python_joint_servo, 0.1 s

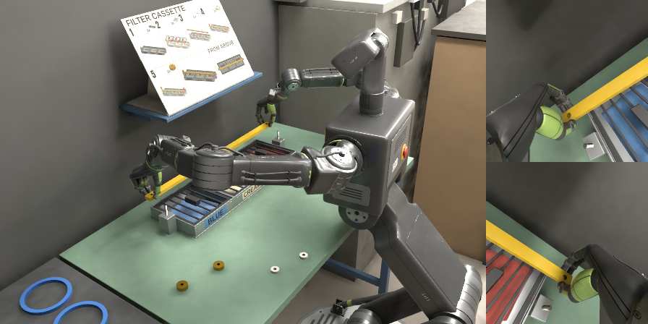R joints 88 66 -85 108 61 -69 54, 527 -316 119, 1 0 -100, 99 -12 1, 20, tips 15 31 124, 23 66 125, 6 66 125, -10 42 56, -22 42 51. L joints 114 52 -123 89 84 -45 35, 597 303 120, 0 0 -100, -99 11 0, 20, tips 15 -31 124, 24 -66 126, 6 -66 125, -10 -43 56, -22 -42 51. Torso joints 363. Base. Camera -336 1235 915, 47 -74 -48, -86 -51 -5
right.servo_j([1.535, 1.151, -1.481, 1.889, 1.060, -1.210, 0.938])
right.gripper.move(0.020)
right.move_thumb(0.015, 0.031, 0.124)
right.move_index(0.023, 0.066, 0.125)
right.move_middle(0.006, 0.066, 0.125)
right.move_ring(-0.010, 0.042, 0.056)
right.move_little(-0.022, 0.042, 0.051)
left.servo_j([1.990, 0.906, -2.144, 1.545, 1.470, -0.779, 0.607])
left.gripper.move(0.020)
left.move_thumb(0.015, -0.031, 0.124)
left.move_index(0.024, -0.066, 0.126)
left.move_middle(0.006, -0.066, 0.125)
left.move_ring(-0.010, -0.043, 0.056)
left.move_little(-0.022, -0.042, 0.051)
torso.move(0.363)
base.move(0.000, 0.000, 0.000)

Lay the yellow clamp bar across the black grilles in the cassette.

right.servo_j([1.529, 1.196, -1.472, 1.969, 1.056, -1.230, 0.969])
right.gripper.move(0.005)
right.move_thumb(0.017, 0.042, 0.121)
right.move_index(0.023, 0.060, 0.124)
right.move_middle(0.006, 0.060, 0.123)
left.servo_j([2.016, 0.963, -2.151, 1.635, 1.425, -0.799, 0.649])
left.gripper.move(0.005)
left.move_thumb(0.015, -0.043, 0.121)
left.move_index(0.023, -0.060, 0.124)
left.move_middle(0.006, -0.059, 0.123)
left.move_ring(-0.010, -0.042, 0.056)
